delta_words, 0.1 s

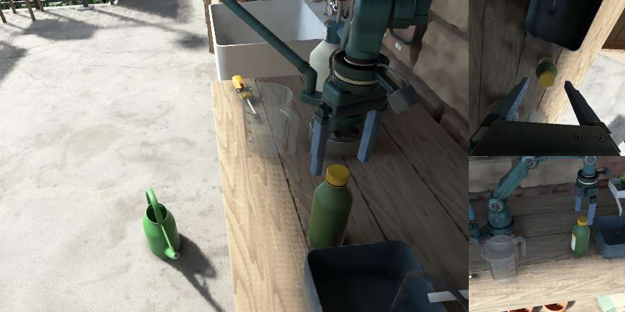R 157 378 448, -1 100 -1, -94 -1 -35, 76. Camera 572, -2 63 78, 100 3 0

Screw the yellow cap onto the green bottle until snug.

R up 34 tipaway 1 open 4
